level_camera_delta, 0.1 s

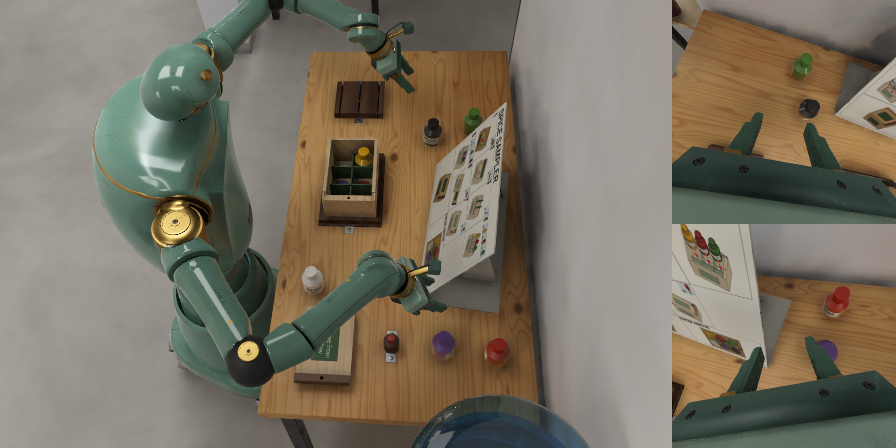R 112 1271 657, 57 80 18, 31 -1 -95, 58. L 95 1244 1285, 54 84 -2, -4 0 -100, 58. Base. Camera 2264, -7 83 56, 100 8 0

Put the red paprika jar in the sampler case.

R538506457500506499500 L500500500 B500500500
